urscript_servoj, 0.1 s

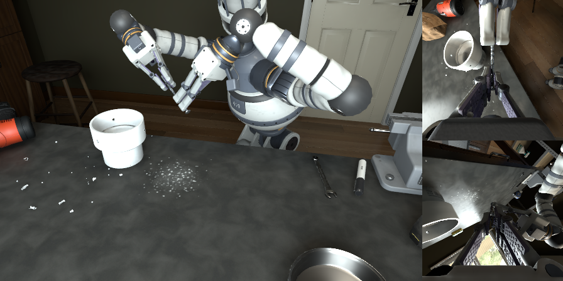R joints 130 16 103 75 -45 -61 2, 434 133 169, -11 86 -50, -81 21 54, 9. L joints 154 66 90 113 -67 -79 -23, 419 205 141, 47 -40 -79, -88 -32 -36, 5. Torso joints 369. Camera 738 812 460, -46 -70 -54, -84 55 0
servoj([2.2720, 0.2808, 1.8056, 1.3080, -0.7779, -1.0575, 0.0269]) # right
rq_move(235) # right
servoj([2.6957, 1.1515, 1.5709, 1.9701, -1.1650, -1.3817, -0.4029]) # left
rq_move(245) # left
set_torso([0.369])

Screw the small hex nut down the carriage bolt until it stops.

servoj([2.3222, 0.2924, 1.7178, 1.3131, -0.6901, -1.0160, 0.5366]) # right
rq_move(255) # right
servoj([2.6929, 1.1516, 1.5687, 1.9721, -1.1664, -1.3798, -0.4036]) # left
rq_move(255) # left
set_torso([0.370])
